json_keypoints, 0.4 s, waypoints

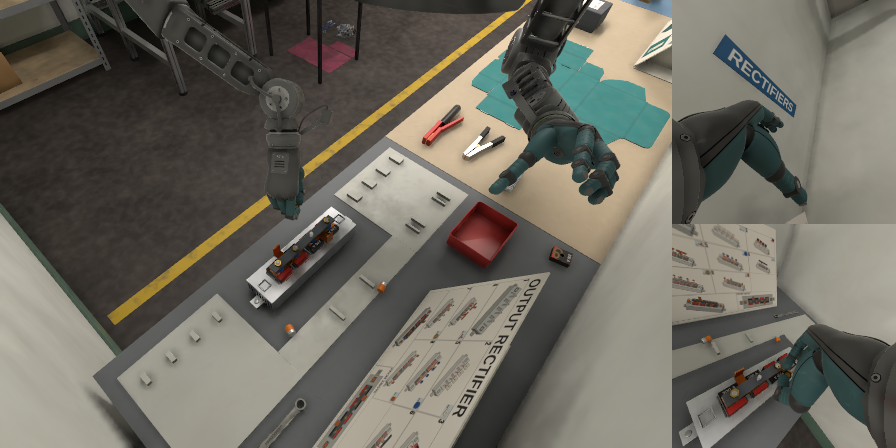R 295 -232 141, 3 16 -99, 99 -13 1, 2, tips 17 33 106, 18 57 108, 7 44 67, -10 42 59. L 460 93 445, 77 -62 -15, -50 -44 -75, 96, tips 15 12 123, 21 -106 124, 4 -106 125, -13 -107 122. Base. Camera 800 -137 805, -58 -2 -81, -7 100 3
{"right": {"points": [291.2, -251.4, 259.0, 283.7, -231.0, 140.5, 305.9, -233.8, 140.7], "thumb": [17.4, 33.4, 106.4], "index": [18.4, 57.5, 107.7], "middle": [6.8, 44.1, 66.8], "ring": [-9.9, 42.1, 59.1]}, "left": {"points": [367.3, 166.5, 463.0, 431.2, 67.0, 401.5, 489.0, 118.3, 488.1], "thumb": [15.0, 12.0, 123.1], "index": [21.1, -105.7, 124.2], "middle": [4.0, -106.2, 125.3], "ring": [-12.6, -106.9, 121.5]}, "base": [0.0, 0.0, 0.000]}

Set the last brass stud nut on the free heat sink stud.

{"right": {"points": [311.9, -221.4, 249.0, 298.3, -205.5, 130.4, 317.6, -200.3, 130.6], "thumb": [17.4, 35.4, 105.4], "index": [19.4, 52.5, 105.7], "middle": [6.8, 44.1, 64.8], "ring": [-9.9, 42.1, 57.1]}, "left": {"points": [367.4, 166.5, 463.2, 431.3, 67.0, 401.7, 489.1, 118.3, 488.2]}, "base": [-0.1, 0.1, 0.000]}
